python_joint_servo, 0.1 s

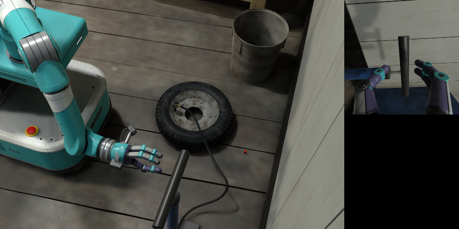R joints 41 68 88 -18 -86 41, 608 -275 532, 100 0 0, 0 0 100, 50, tips 0 -33 122, 10 32 123, -10 32 123. Torso joints 165. Camera 807 -729 1482, -18 54 -82, 95 32 0
arm.servo_j([0.708, 1.187, 1.538, -0.319, -1.499, 0.721])
arm.gripper.move(0.050)
arm.move_thumb(0.000, -0.033, 0.122)
arm.move_index(0.010, 0.032, 0.123)
arm.move_middle(-0.010, 0.032, 0.123)
torso.move(0.165)

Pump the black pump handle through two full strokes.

arm.servo_j([0.708, 1.213, 1.521, -0.314, -1.509, 0.718])
arm.gripper.move(0.051)
arm.move_middle(-0.010, 0.031, 0.123)
torso.move(0.183)
